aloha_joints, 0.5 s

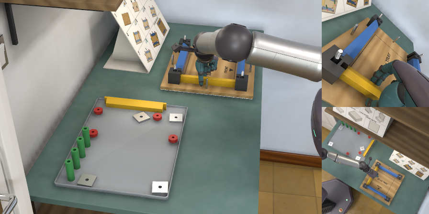R joints -7 76 -62 86 49 31 35, 509 -366 836, -2 1 -100, 0 -100 -1, 35, tips 15 22 125, 23 71 126, 6 72 126, -10 40 62, -22 40 56. Torso joints 703. Base. Camera 391 1155 1755, 15 -81 -57, -98 -18 0
[-0.127, 1.331, -1.074, 1.507, 0.855, 0.535, 0.610, 0.36, 0.015, 0.022, 0.125, 0.023, 0.071, 0.126, 0.006, 0.072, 0.126, -0.010, 0.040, 0.062, -0.022, 0.040, 0.056, 0.703, 0.000, 0.000, 0.000]

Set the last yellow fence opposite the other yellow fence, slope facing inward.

[-0.160, 1.249, -1.136, 1.524, 0.803, 0.609, 0.605, 0.36, 0.015, 0.022, 0.125, 0.023, 0.071, 0.126, 0.006, 0.072, 0.126, -0.010, 0.040, 0.065, -0.021, 0.039, 0.059, 0.703, 0.000, 0.000, 0.000]
